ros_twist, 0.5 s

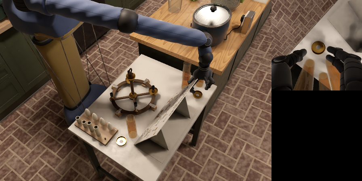R 1009 30 67, 1 0 -100, -83 -55 -1, 64, tips 0 -44 176, 15 42 178, -15 42 178. Base. Camera 1180 -1000 1255, -34 54 -77, 88 46 -7

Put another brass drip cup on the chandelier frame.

twist: {linear: {x: -0.005, y: -0.004, z: -0.009}, angular: {x: 0.00, y: 0.01, z: 0.00}}
gripper: {position: 0.064}
thumb: {thumb_x: 0.000, thumb_y: 0.000, thumb_z: 0.000}
index: {index_x: 0.000, index_y: 0.000, index_z: 0.000}
middle: {middle_x: 0.000, middle_y: 0.000, middle_z: 0.000}
cmd_vel: {linear: {x: 0.000, y: 0.000}, angular: {z: 0.000}}
